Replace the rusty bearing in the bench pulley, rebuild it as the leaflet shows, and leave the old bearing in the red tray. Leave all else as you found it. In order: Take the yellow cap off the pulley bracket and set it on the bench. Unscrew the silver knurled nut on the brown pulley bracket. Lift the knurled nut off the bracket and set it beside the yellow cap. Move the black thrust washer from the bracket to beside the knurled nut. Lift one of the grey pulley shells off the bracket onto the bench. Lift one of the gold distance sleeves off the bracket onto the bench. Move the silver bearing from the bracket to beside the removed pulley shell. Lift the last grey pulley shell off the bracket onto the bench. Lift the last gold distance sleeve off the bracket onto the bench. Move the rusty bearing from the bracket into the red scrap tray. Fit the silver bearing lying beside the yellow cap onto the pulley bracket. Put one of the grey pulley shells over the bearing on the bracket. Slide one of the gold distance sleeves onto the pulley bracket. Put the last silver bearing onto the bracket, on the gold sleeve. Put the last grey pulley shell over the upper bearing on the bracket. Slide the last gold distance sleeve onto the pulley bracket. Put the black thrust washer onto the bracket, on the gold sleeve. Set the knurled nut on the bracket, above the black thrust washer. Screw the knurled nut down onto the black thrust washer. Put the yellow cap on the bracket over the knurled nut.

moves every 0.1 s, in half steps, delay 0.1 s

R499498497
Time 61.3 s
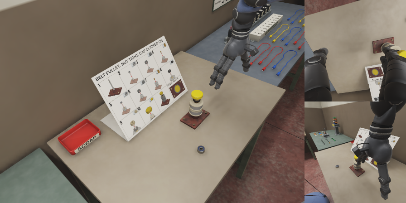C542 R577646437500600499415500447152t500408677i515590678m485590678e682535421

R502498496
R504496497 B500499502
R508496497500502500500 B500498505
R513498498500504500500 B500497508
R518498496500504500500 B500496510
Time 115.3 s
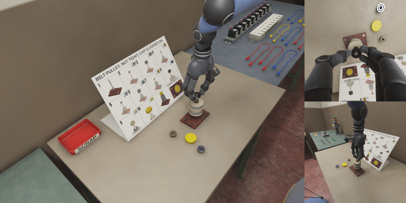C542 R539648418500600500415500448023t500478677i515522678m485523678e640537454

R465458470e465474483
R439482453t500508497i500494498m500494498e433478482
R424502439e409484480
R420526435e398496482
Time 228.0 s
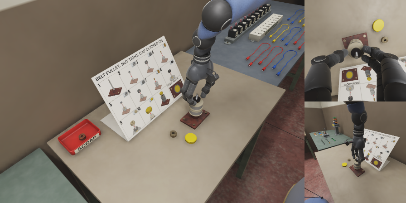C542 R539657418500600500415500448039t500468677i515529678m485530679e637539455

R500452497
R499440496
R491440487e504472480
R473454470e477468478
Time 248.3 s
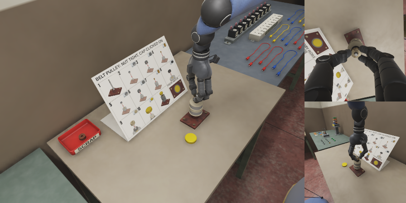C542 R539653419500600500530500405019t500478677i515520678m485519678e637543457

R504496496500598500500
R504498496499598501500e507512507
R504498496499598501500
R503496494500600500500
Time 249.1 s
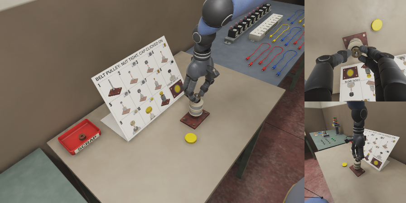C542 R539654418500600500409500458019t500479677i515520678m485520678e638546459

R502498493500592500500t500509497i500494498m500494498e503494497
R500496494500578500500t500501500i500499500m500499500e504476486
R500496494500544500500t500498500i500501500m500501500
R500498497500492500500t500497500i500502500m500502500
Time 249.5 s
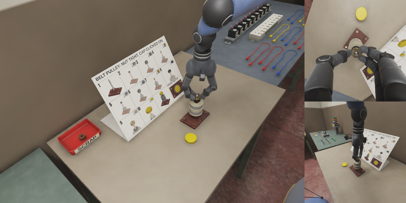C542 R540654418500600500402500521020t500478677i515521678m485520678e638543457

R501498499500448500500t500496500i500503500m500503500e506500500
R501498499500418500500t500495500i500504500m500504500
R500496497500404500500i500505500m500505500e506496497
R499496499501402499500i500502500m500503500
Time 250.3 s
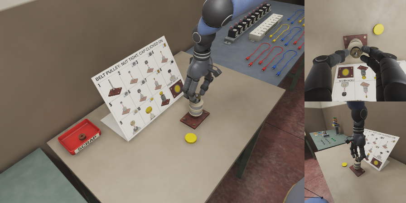C542 R539653418500600500428500430032t500472677i515527678m485527678e638541456

R499496499503402500500e502492496
R497496497501402499500
R497496497501402499500e500494497
R500500497500404500500
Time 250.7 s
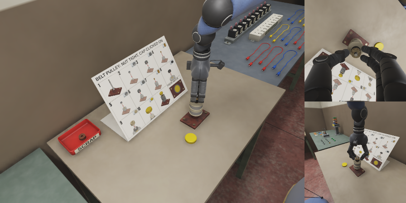C542 R539653419500600500492500400032t500472677i515527678m485526678e638538455

R500498497500404500500
R500498497500404500500
R499496496501402499500
R500496494503402500500
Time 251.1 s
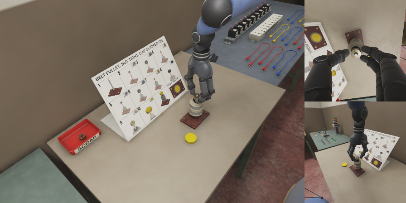C542 R539654419500600499558500419032t500472677i515527678m485526678e638538454

R499496493503402500500e501496499
R500498494500402500500e502494496
R499498496500402500500
R500498497500402500500e503496497
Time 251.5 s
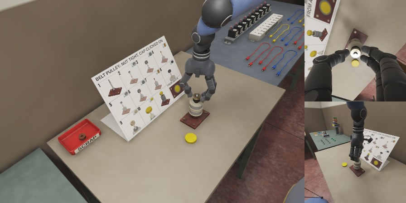C542 R539653418500600500597500477032t500472677i515527678m485526678e637537453

R502496496501402499500
R502496496501402499500e503492494
R500496494500402500500
R502496496500402500500e504494496
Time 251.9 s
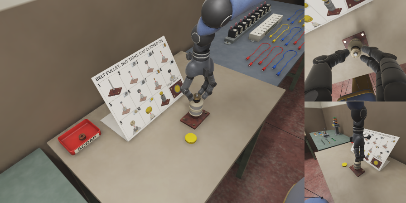C542 R539654418500600500589500546032t500472677i515527678m485526678e637535452

R502498496500400500500
R502498496503400500500e503494494
R502498496503402500500
R503496497500404500500t500504500i500497500m500497500e504494496
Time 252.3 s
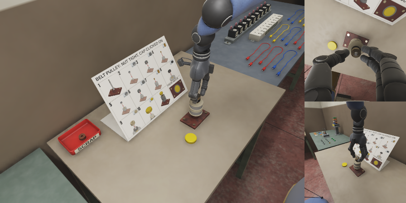C542 R539654418500600500536500593032t500472677i515527678m485526678e637533451

R503496497500414500500t500506500i500495500m500495500
R501498499500428500500i500495500m500495500
R500498497501456499500t500506500i500495500m500495500
R500498497t500501500i500494500m500495500
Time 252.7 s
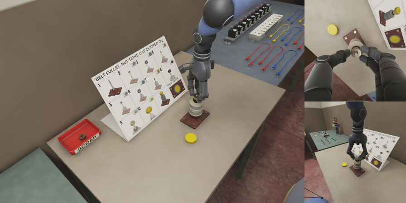C542 R539653417500600500475500597024t500477677i515523678m485523678e638531450

R500498497500498500500t500503498i500498499m500498499
Rt500509496i500494497m500495497
Rt500515494i500490496m500491496
R502496496500520500500t500517494i500488496m500489496e503502500
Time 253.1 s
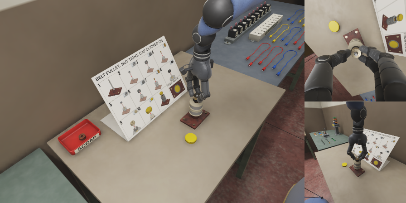C542 R539654418500600500468500595021t500477677i515521678m485520678e638531450

R500496497500546500500
R500496497500570500500
R499496499500588500500t500515494e500512508
R499496499500596500500
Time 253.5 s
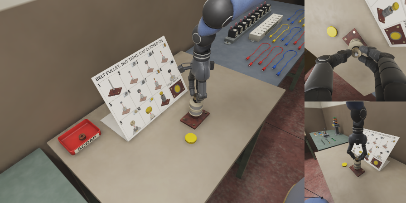C542 R539654417500600500496500600019t500479676i515521678m485520677e638532450

R499496499500598500500e504510507
R499496499501600501500
R500496500501600501500e502512509
R500496500499598501500
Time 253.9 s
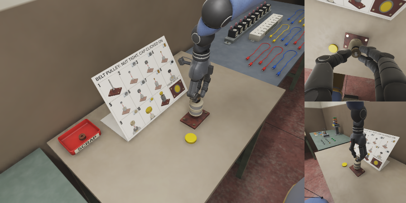C542 R539654417500600500562500578019t500479676i515520678m485519677e637534451

R500496500499600501500e504512510
R501496499500598500500
R501496499500598500500e501510507
R501496499500600500500
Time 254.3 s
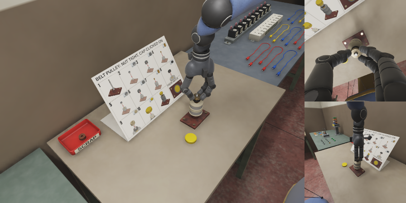C542 R538654418500600500598500519019t500478676i515520678m485519677e637536453

R503496500500600500500e504514507
R503496500500598500500
R504496499500598500500e507512507
R504496499500598500500
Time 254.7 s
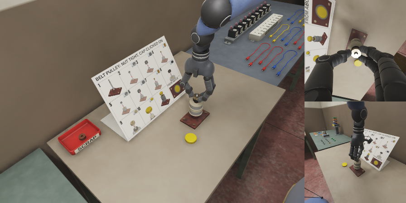C542 R538654418500600500586500449019t500478676i515520678m485519677e637538454

R504496499500598500500e505512509
R504496499500598500500
R504496496500600500500e507510507
R504496496500600500500
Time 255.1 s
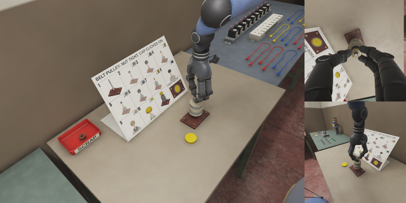C542 R539654419500600500532500405019t500478676i515520678m485519677e638540455

R504496496500598500500e504510507
R504496496500598500500
R504496496500598500500e504510507
R503496494500598500500
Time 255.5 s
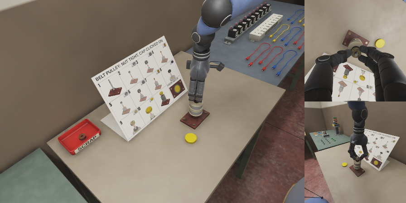C542 R539654419500600500461500408019t500479676i515520678m485519677e638542457

R505496493500598500500e505510506
R503496494500598500500e505510506
R502496493500598500500
R502496493500598500500e502512509
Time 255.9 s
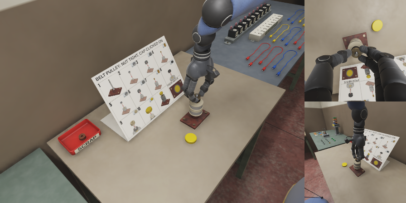C542 R539654418500600500410500456019t500479676i515521678m485520677e638543457

R502496493500594500500t500509497i500493498m500494498
R502496493500578500500t500502500i500499500m500499500e504506504
R500496494500548500500t500499500i500501500m500501500
R502496496500498500500t500497500i500502500m500502500
